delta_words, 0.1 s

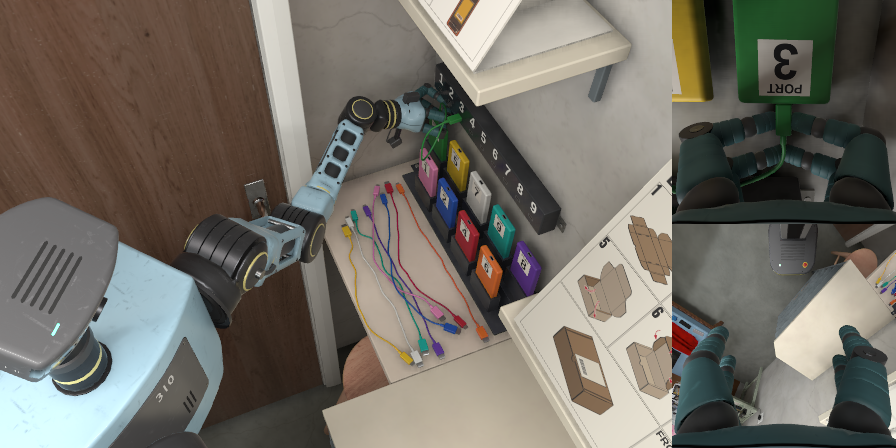R -132 676 117, 0 100 0, 49 0 87, 112, tips 19 -66 131, 19 66 131, -19 66 131, -19 -66 131. L 182 1013 1057, 90 26 34, -35 1 94, 6, tips 19 11 107, 19 -11 108, -19 -4 107, -19 5 106. Base. Camera 1240, -5 80 60, 100 6 0

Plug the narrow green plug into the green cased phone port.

R right 2 away 3 tipaway 0 L right 1 down 9 away 1 tipaway 0 close 6t500488491i500518484m500515486r500485485 B500500500
